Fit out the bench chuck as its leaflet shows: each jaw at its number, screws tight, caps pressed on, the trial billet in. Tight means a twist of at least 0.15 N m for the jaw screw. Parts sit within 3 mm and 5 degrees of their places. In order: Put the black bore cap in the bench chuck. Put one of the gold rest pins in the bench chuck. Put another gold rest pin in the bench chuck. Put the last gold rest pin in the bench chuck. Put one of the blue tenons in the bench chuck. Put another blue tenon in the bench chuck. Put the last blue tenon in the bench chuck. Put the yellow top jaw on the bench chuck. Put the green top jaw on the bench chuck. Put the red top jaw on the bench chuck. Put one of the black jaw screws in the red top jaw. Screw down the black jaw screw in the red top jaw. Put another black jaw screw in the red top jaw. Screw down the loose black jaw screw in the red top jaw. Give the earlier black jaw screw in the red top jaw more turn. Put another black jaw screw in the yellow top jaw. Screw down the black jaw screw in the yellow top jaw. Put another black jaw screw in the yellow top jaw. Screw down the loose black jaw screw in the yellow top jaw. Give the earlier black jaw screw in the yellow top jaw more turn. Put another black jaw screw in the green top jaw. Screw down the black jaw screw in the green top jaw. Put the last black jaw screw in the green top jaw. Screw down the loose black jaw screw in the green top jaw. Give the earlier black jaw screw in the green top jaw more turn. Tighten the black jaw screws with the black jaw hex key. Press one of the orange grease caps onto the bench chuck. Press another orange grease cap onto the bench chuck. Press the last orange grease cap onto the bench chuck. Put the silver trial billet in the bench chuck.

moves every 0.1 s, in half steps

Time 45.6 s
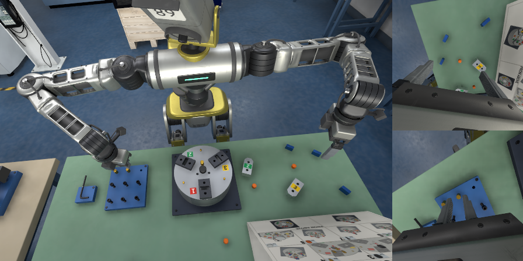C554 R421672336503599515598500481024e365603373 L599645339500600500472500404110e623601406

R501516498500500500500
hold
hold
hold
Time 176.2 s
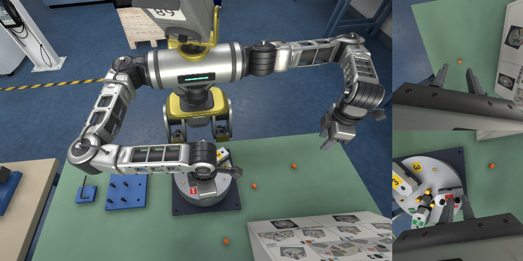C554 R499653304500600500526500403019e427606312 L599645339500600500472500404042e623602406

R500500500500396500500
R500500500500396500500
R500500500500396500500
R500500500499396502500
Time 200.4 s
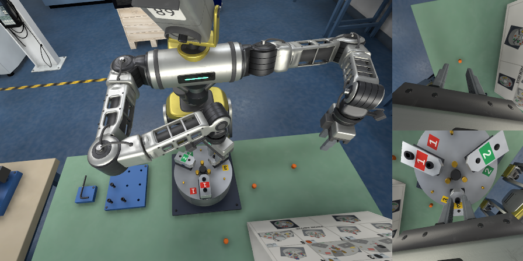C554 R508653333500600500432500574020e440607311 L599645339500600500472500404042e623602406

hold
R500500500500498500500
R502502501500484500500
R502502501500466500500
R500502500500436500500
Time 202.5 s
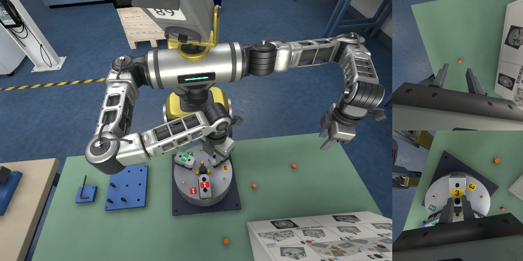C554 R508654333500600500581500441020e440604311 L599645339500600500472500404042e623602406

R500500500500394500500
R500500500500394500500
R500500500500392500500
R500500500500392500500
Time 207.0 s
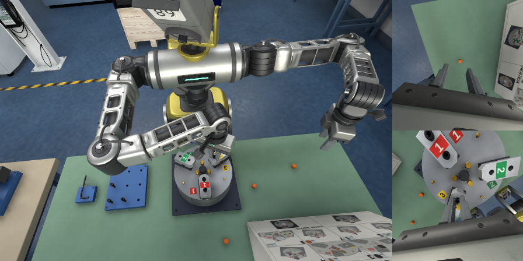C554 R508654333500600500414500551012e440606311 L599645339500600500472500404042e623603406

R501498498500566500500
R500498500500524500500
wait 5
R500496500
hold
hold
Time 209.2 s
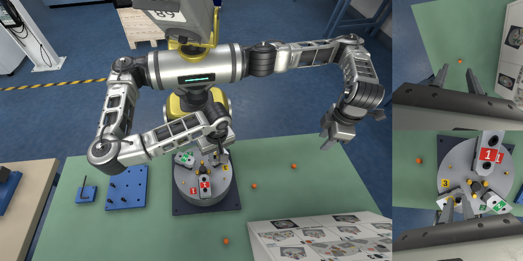C554 R508653333500600500413500451020e440606311 L599645339500600500472500404042e623603406

R500500500500390500500
R500500500500390500500
R500500500500390500500
R500500500500390500500
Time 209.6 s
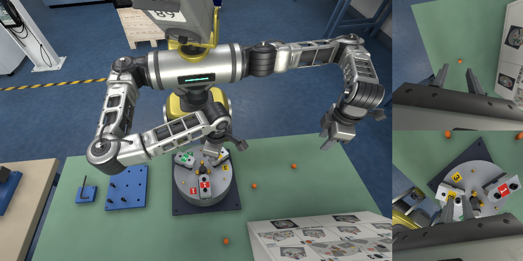C554 R508653333500600500476500403020e440605311 L599645339500600500472500404042e623603406

R500500500500390500500
R500500500502390501500
R500500500502390501500
R500500500500390500500
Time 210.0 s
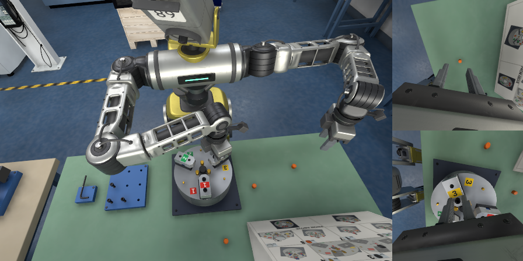C554 R508653333500600500554500416020e440605311 L599645339500600500472500404042e623603406

R500500500500390500500
R500500500500390500500
R500500500500390500500
R500500500500390500500
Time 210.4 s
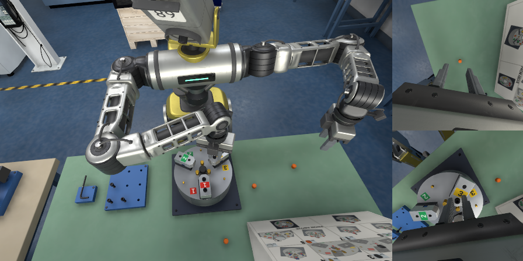C554 R508653333500600500598500482020e440605311 L599645339500600500472500404042e623603406

R500500500500390500500
R500500500500390500500
R498500499500390500500
R500500500500390500500
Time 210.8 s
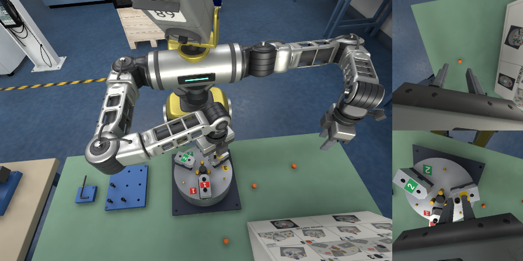C554 R508653333500600500581500559020e440604311 L599645339500600500472500404042e623603406

R500500500500390500500
R500500500500390500500
R500500500500406500500
R500500500500434500500
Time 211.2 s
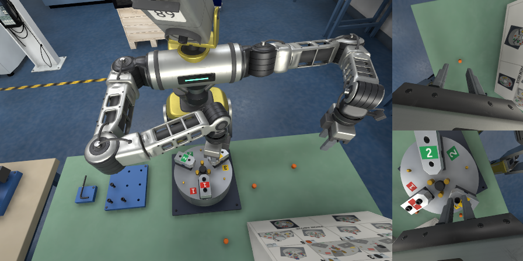C554 R508653333500600500521500598020e439604311 L599645339500600500472500404042e623603406

R500500500500464500500
R500500500500486500500
hold
hold
R501500498500500500480
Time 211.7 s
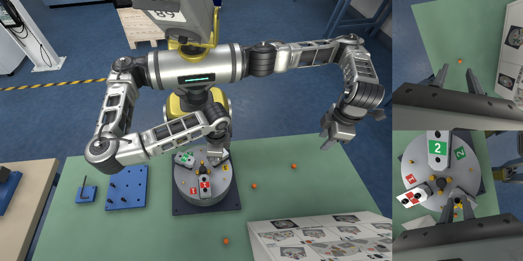C554 R508653333500600500510500600020e439604311 L599645339500600500472500404042e623603406

hold
R500500500
hold
R500500500500526500500
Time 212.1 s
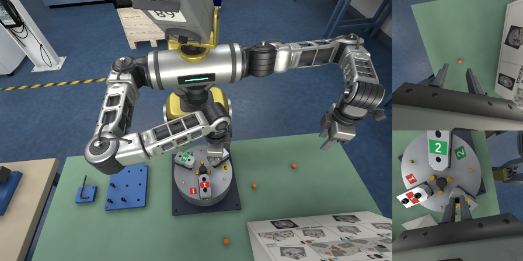C554 R508653333500600500510500600011e439604311 L599645339500600500472500404042e623603406

R500500500500570500500
R500500500500602500500
R500500500500610500500
R500500500500612500500
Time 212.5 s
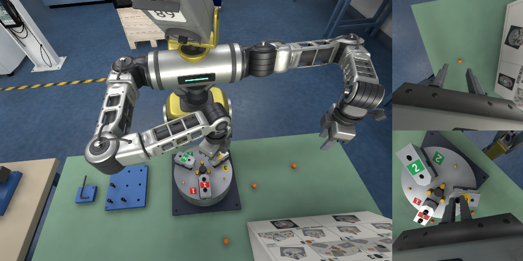C554 R508654333500600500568500574011e439604311 L599645339500600500472500404042e623603406

R499500502500614500500
R501500503500614500500
R501500503500612500500
R501500503500612500500
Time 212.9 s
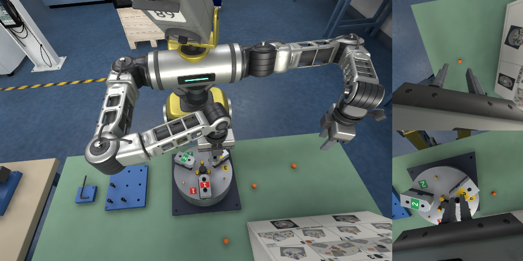C554 R508654333500600500600500499011e440604311 L598645339500600500472500404042e623603406

R502498501500612500500
R502498501500612500500
R502498501501614498500
R502498501499614497500
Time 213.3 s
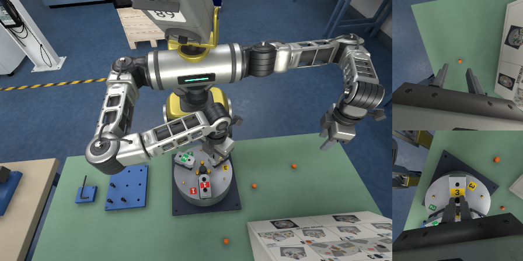C554 R508654333499600500566501425011e440604311 L598645339500600500472500404042e623603406

R502498501498612499500
R502498501500612500500
R502498501501614498500
R502498501499614497500
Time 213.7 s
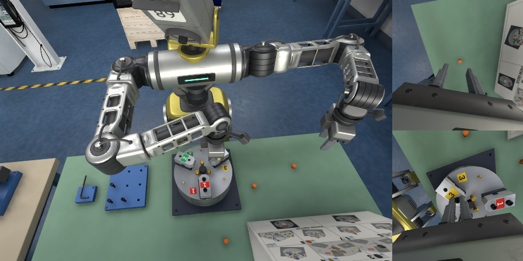C554 R508654333500600500489500401011e440605311 L599645339500600500472500404042e623603406

R502498501498612499500
R502498501500612500500
R502498501500614500500
R502498501500614500500e504508501
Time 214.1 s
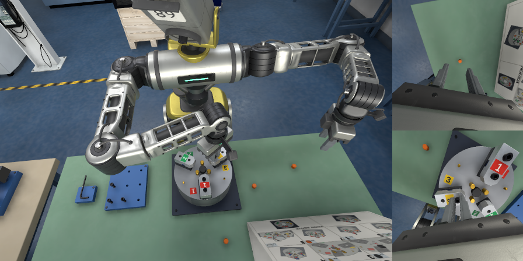C554 R508654333500600500419500442011e440605311 L598645339500600500472500404042e623603406

R502498501500614500500
R502498501498612499500
R502498501498612499500
R502498501500612500500
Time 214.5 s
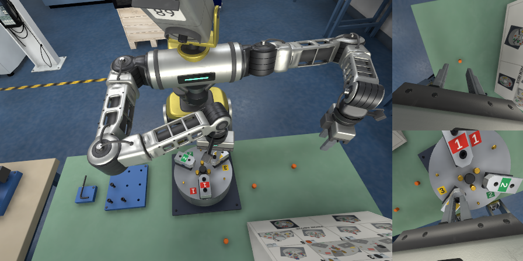C554 R508654333500600500402500521011e440606311 L599645339500600500472500404042e623602406

R500498500501614498500 L500500500
R500498500501588498500
R500498500500544500500
hold
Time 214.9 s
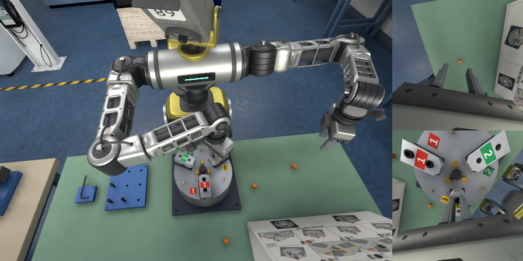C554 R508654333500600500432500574011e440607311 L599645339500600500472500404042e623602406

hold
R500498500500500500510
R500498500500500500508
hold
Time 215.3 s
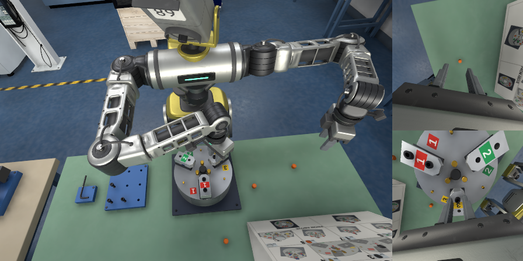C554 R508653333500600500433500574020e440607311 L599645339500600500472500404042e623602406

R500500500
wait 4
R500502500
hold
hold
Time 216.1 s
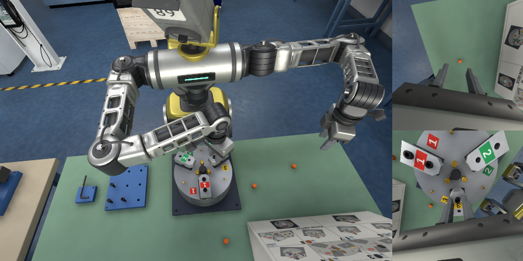C554 R508654333500600500433500574019e440607311 L599645339500600500472500404042e623602406

hold
R500488500
R496476499500496500500
R471476491500476500500
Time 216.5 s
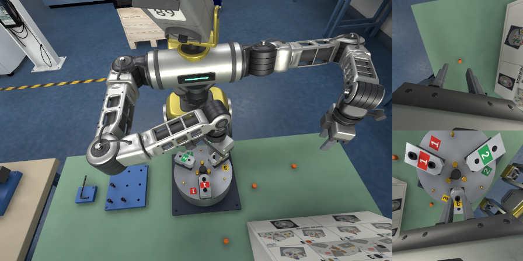C554 R507650333500600500430500572019e440606311 L599645339500600500472500404042e623602406

R443484481500454500505
R424492475500438500500
R416500473500430500500
R414506472500428500500
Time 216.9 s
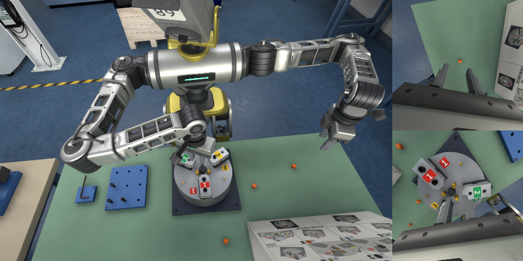C554 R491649327501600500406501533024e423605312 L599645339500600500472500404042e623602406

R413508471499426502500
R412510473499426502500
R414510474501426503500
R414512472502428501500
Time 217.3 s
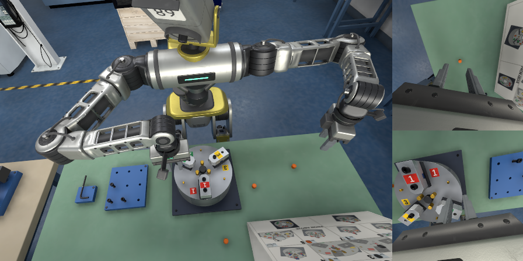C554 R472651321500600500402500479024e403607320 L599645339500600500472500404042e623602406

R413516471500426500500
R413518471500426500500
R414518472499426502500
R414522472499426502500
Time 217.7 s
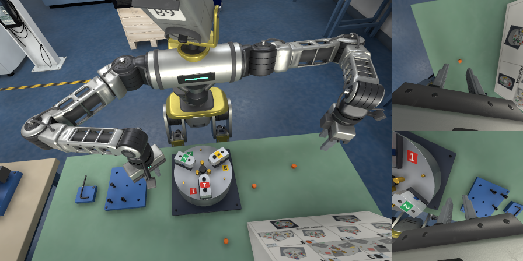C554 R454655315500600500427500432024e386608333 L599645339500600500472500404042e623602406

R413526471500426500500
R413528471500426500500
R414532472500428500500
R420536474500432500500
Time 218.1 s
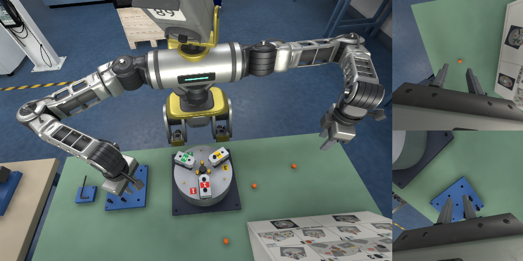C554 R435662309500600500472500404024e375608347 L599645339500600500472500404042e623602406

R429536479500438500500
R442534483499450502500
R456532486499462502500
R475528492500478500500
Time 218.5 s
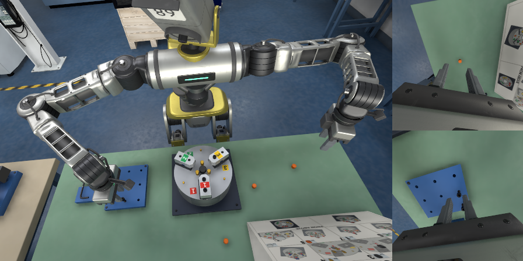C554 R424669305500600500505500400024e371608354 L599645339500600500472500404042e623602406

R490524497
R500516500
hold
hold
R500500500
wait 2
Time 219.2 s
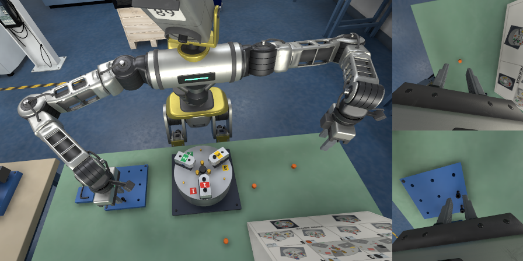C554 R423672305500600500506500400024e371608354 L599645339500600500472500404042e623602406

R501510498
R503522497
R503524499
R500520500
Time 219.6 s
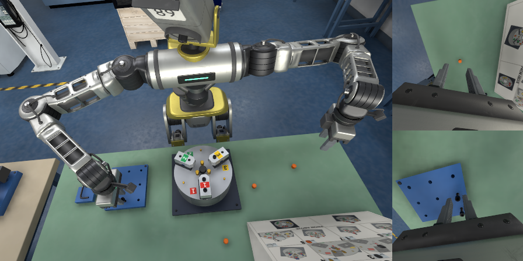C554 R424675305500600500506500400024e371610354 L599645339500600500472500404042e623602406

R500514500
R500510500
hold
hold
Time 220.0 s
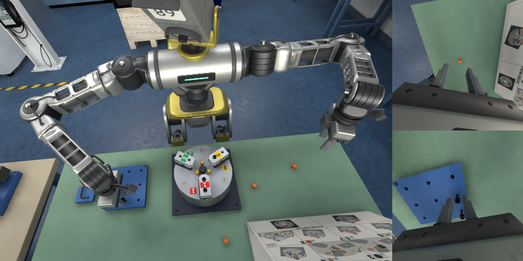C554 R423678305500600500506500400024e372610354 L599645339500600500472500404042e623602406

R500500500500500500475
hold
hold
hold
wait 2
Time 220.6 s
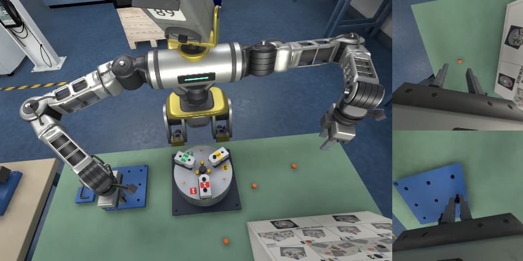C554 R423678305500600500506500400012e372610354 L599645339500600500472500404042e623602406

R500490500
R500480500
R500470500
R502462501500498500500
